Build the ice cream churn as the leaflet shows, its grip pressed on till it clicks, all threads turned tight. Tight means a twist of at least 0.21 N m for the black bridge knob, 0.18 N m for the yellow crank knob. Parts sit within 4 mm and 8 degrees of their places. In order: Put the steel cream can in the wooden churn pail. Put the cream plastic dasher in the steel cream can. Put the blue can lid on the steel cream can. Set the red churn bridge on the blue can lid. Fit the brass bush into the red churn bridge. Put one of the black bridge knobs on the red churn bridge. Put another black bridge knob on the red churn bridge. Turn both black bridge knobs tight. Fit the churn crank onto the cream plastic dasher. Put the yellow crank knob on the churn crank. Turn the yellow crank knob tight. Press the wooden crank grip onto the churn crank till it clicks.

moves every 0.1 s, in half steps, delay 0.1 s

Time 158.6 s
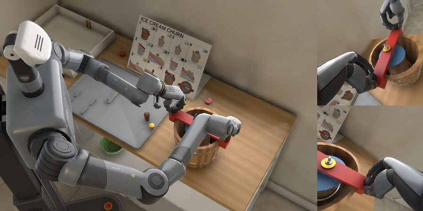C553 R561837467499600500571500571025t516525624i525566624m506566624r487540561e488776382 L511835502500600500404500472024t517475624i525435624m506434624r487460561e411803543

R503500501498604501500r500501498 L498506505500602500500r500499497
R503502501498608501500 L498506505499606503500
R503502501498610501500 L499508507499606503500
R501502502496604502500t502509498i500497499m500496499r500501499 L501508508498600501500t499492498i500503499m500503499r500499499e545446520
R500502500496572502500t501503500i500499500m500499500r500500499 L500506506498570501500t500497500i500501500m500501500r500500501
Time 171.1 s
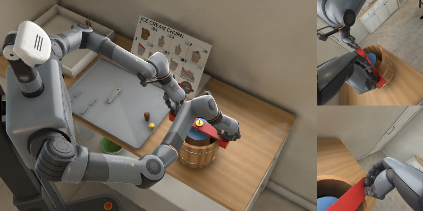C553 R562837467500600502595500469024t513525623i525566625m506566624r487542557e485782400 L510835501500600501432499573024t518474623i525434624m506434624r487459558e415782559

R499500498498484501500t500499500m500500499r500499501 L502506504500482500500t499502500i500499500m500499500e488522492
R499500498498430501500t500498500i500502500m500501500e513502423 L500504500501430502500t499502500i500499500m500498500e457550485
R499500498500400500500t500498500i500503500m500502500 L501500497500402500500t500503500i500499500m500497500
R499498498500390500500t499496500i500504500m500504500 L501496497501392497500i500499500m500498500
R499500498502392499500e511478422 L504496498501392497500t500501500
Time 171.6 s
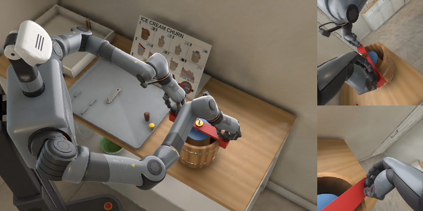C553 R562837468500600500600500496029t514522624i525568625m506568624r487541557e486781393 L510836502499600500415499552029t517477623i526431624m506431624r487460559e411788556

R500500500502396499500t501499500i500503500m500503500r500499503 L504498500501394497500i500499500m500498500r500500501
R502498499502402499500t502501500i500502500r500499505 L504498500501400497500t499500500i500498500r500500504
R502498499503412501500i500502500r500499506 L502498499501412497500t499501500i500498500m500498500r500500505
R502498499501420502500t502501500m500501500r500500506 L502498499501420497500i500498500m500499501r500500505
R500498500500424500500 L500498500502424499500m500499501r500500504
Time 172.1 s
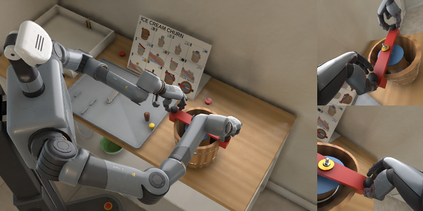C553 R561838467500600499563500578035t515521624i526572625m506572624r487540562e489774382 L511835502500600500407500464033t517478623i526429624m506429624r487460562e411805540

R497498503503428501500 L501498502500428500500
R499498503503432501500r500500501 L501498502500430500500r500500502e540516440
R496500502502440499500r500500501 L500498500502440499500
R494500502500464500500 L499500498502466499500
hold
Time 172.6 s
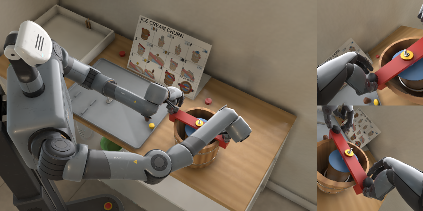C553 R562837467500600500504500600035t517521624i526573625m506572624r487540566e491769397 L511835502500600500447500415035t517479623i526428624m506428625r487460566e421811524

L498498501
hold
Ri500496500m500496500 Lt500497500i500503500m500504500
Ri500495500m500495500 Lt500491500i499508500m500505500
L499500503t500494500i500503500m500505500
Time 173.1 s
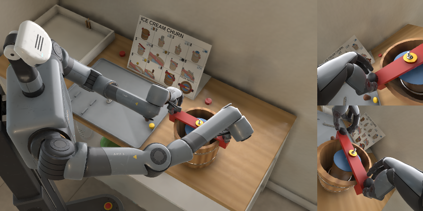C553 R561837467500600500499500600035t517521624i526572625m506572624r487540567e491769400 L511835502500600500451500413034t517479623i526428624m506428625r487460566e421811522

Ri500495500m500495500 Lt500502500i500504500m500505500
R502500499500508500500i500495500m500495500 L499502503500508500500t500498500i500500501m500501500
R504502500500536500500t500503500i500499500m500499500 L499506503501534502500t502479494i499510497m500509496r500500498
R504504500499560498500t502520496i499492498m500493497r500500498 L498506501501558502500t504461485i499518494m500516492r500500497
R499504498500568500500t504537487i499484494m500486493r500500497 L498504501500568500500t506453477i498522491m500520490e462480564
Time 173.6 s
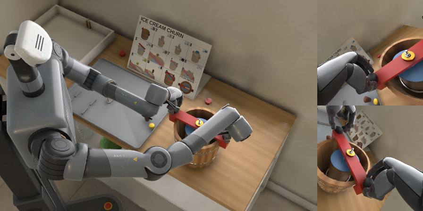C553 R562837468500600499510501599028t517521624i525565625m506565625r487540567e491770395 L511836502500600500442500419025t517476624i525435625m506435624r487460566e420811525

R498502501500560500500t506546478i498476490m500479489 L499504503500560500500r500500497
R500500504502536499500t508542480r500500497 L499504503498536501500t505456478i498522491m500521490r500500497
R502500504i498476491m500477489r500500497e502496490 Lt504458480i498521492m500520491
Rt512539483i498479492m500479490 Lt502461482i498520492m500518492r500500497
Rt512535486i499482494m500482493r500500497 Lt501465486i499518494m500516494
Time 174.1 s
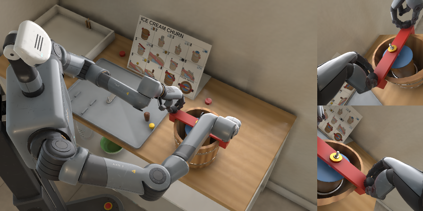C553 R561838467501600500549500587021t511526623i525563624m506565624r487540562e490771383 L510835502500600500414500448021t519473623i525435624m506435623r487460561e413807535

R503500501499510503500t511529490i499486495m500486494 L502506504500510500500t500470489i499515495m500513495r500499497
R503500501499538503500t511524493i499488496m500488496r500500497 L501506502500538500500t500472490i499514495m500512495
R503502501498564501500t510520495i499490497m500490497 L499506503501562502500t499474491i499513496m500511496r500499498
R503502501500574500500t510518496i499491498m500491497r500501498 L499508503501574502500t499475491i499512496m500510496r500499499
R503502501500568500500t511516496i499492497m500490496 L499508503498568501500t498474491i499513496m500511496r500499499
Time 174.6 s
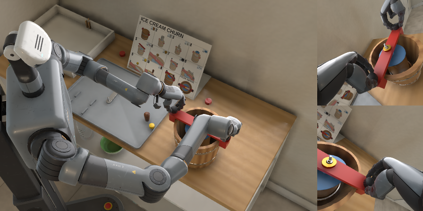C553 R561838467500600500568500573023t512525623i525564624m506565624r487540558e490772381 L510835502500600501404500470022t519474623i525435624m506435623r487459558e410804541

R504500498500540500500t510517496 L499506503498540501500t497472490i499514495r500499499
R506500498500516500500t509518496m500489496r500501499 Lt496469488i499517494m500513495r500499499
R506502493t505523493i499492497m500486494 Lt496468487i499519494m500514495
Rt502528490i499490497m500483493r500502499 Lt496467487
R505500491498510501500t501529489i499489496m500482492
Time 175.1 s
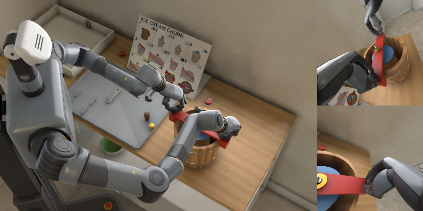C553 R561838469500600501587500549019t521527623i525560623m506565624r487542557e488776383 L510835502501600500400501501022t521473623i525434624m506436623r486457556e408799547

R505500491498538501500t501528489 Lt496468488i499518494
R506500493498564501500t501527490 Lt496470488m500513495
R506502493498576501500t502525491i499492497m500486494 L499508498t496472489i499517494
R505500491498568501500t504524492i500495498m500487495 Lt495474490m500512495
R503500492498540501500t506522493i500498499m500487495 Lt495475491i499516495
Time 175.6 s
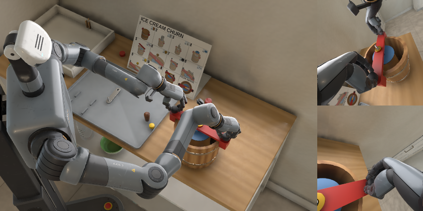C553 R561838469500600500599500512018t515527623i524557623m506566624r486543556e487779389 L511835502501600500400501501022t519472623i525434625m506435624r486457556e408799547

Rt508519494i500499500m500487496 L496508500
Rt509518495i500500501
Rt503516495i500498500m500483494
R501502493500510500500t499513497
R500502494501532502500t497511497i500497499m500488496e500496526 L495508498t497474490m500513495
